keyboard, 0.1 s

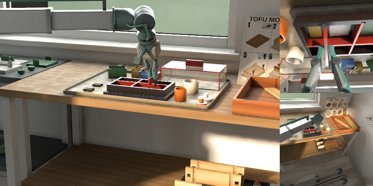R 47 383 1634, 14 92 36, -93 0 37, 5. Base. Camera 467, 0 27 96, 100 0 0

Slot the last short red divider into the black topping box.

> x5
